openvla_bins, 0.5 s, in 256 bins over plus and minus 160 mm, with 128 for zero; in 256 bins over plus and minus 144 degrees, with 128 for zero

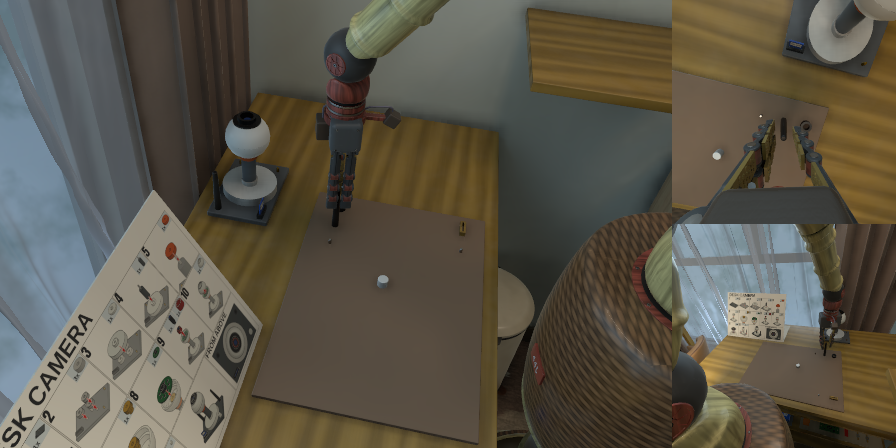R 4 -60 1125, -7 72 69, -8 -70 71, 28. Camera 829, 6 -72 -69

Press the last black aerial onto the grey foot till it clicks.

128 137 136 128 128 128 54
